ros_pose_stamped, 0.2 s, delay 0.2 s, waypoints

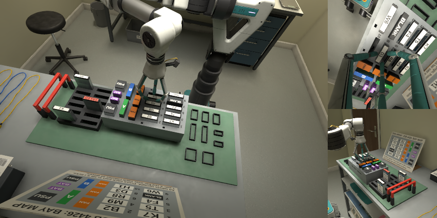R 431 -311 954, 1 1 -100, 100 -1 1, 35, tips 0 -23 199, 21 12 200, -22 11 200. Base. Camera 870 -250 1538, -56 -1 -83, -16 98 10
pose: {position: {x: 0.4308, y: -0.3106, z: 0.9545}, orientation: {x: 0.712, y: 0.702, z: 0.007, w: 0.000}}
gripper: {position: 0.0348}
thumb: {thumb_x: 0.0000, thumb_y: -0.0235, thumb_z: 0.1994}
index: {index_x: 0.0205, index_y: 0.0115, index_z: 0.1996}
middle: {middle_x: -0.0217, middle_y: 0.0113, middle_z: 0.2001}
base: {forward: 0.0000, left: 0.0000, turn_left: 0.000}

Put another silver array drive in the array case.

pose: {position: {x: 0.4198, y: -0.3909, z: 0.9774}, orientation: {x: 0.713, y: 0.701, z: 0.002, w: 0.002}}
gripper: {position: 0.0307}
thumb: {thumb_x: 0.0000, thumb_y: -0.0218, thumb_z: 0.1994}
index: {index_x: 0.0198, index_y: 0.0114, index_z: 0.1995}
middle: {middle_x: -0.0193, middle_y: 0.0107, middle_z: 0.1993}
base: {forward: -0.0001, left: 0.0009, turn_left: 0.000}
